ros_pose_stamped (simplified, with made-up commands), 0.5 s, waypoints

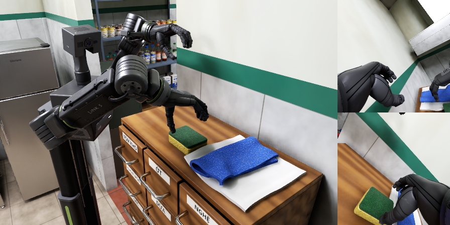R 563 -402 75, 21 13 -97, 76 60 25, 69, tips 13 -1 105, 17 80 105, 3 80 105, -11 80 102, -23 80 90. L 519 -248 224, 57 -46 -69, -72 13 -68, 40, tips 13 -13 104, 18 -65 105, 3 -66 106, -11 -66 102, -24 -67 92. Camera 636 -974 382, -18 88 -44, 98 19 -2
right_pose: {position: {x: 0.5628, y: -0.4025, z: 0.0748}, orientation: {x: 0.436, y: 0.891, z: 0.105, w: 0.069}}
right_gripper: {position: 0.0686}
right_thumb: {thumb_x: 0.0125, thumb_y: -0.0014, thumb_z: 0.1045}
right_index: {index_x: 0.0174, index_y: 0.0799, index_z: 0.1054}
right_middle: {middle_x: 0.0032, middle_y: 0.0796, middle_z: 0.1052}
right_ring: {ring_x: -0.0108, ring_y: 0.0801, ring_z: 0.1020}
right_little: {little_x: -0.0232, little_y: 0.0802, little_z: 0.0897}
left_pose: {position: {x: 0.5189, y: -0.2479, z: 0.2244}, orientation: {x: -0.536, y: 0.745, z: -0.383, w: 0.105}}
left_gripper: {position: 0.0397}
left_thumb: {thumb_x: 0.0129, thumb_y: -0.0131, thumb_z: 0.1043}
left_index: {index_x: 0.0175, index_y: -0.0654, index_z: 0.1050}
left_middle: {middle_x: 0.0032, middle_y: -0.0656, middle_z: 0.1055}
left_ring: {ring_x: -0.0108, ring_y: -0.0661, ring_z: 0.1023}
left_little: {little_x: -0.0236, little_y: -0.0673, little_z: 0.0921}

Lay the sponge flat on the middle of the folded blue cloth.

right_pose: {position: {x: 0.5611, y: -0.3963, z: 0.0737}, orientation: {x: 0.429, y: 0.895, z: 0.110, w: 0.055}}
right_gripper: {position: 0.0799}
right_thumb: {thumb_x: 0.0126, thumb_y: -0.0072, thumb_z: 0.1044}
right_index: {index_x: 0.0174, index_y: 0.0852, index_z: 0.1053}
right_middle: {middle_x: 0.0033, middle_y: 0.0852, middle_z: 0.1052}
right_ring: {ring_x: -0.0108, ring_y: 0.0856, ring_z: 0.1025}
right_little: {little_x: -0.0233, little_y: 0.0851, little_z: 0.0875}
left_pose: {position: {x: 0.5179, y: -0.2487, z: 0.2245}, orientation: {x: -0.536, y: 0.745, z: -0.383, w: 0.105}}
left_gripper: {position: 0.0400}
left_thumb: {thumb_x: 0.0126, thumb_y: -0.0132, thumb_z: 0.1043}
left_index: {index_x: 0.0175, index_y: -0.0647, index_z: 0.1050}
left_middle: {middle_x: 0.0033, middle_y: -0.0653, middle_z: 0.1055}
left_ring: {ring_x: -0.0108, ring_y: -0.0655, ring_z: 0.1023}
left_little: {little_x: -0.0235, little_y: -0.0674, little_z: 0.0921}
